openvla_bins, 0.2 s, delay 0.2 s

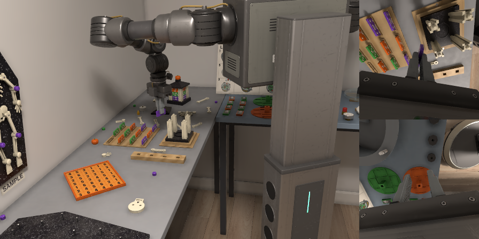R 573 -203 1706, 4 93 37, -4 37 -93, 34. L -82 -39 1506, 5 93 37, 71 23 -67, 5. Base. Camera 655, -5 -93 -37

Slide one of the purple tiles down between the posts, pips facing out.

128 128 128 128 128 128 80 137 128 127 127 106 119 0 128 128 128
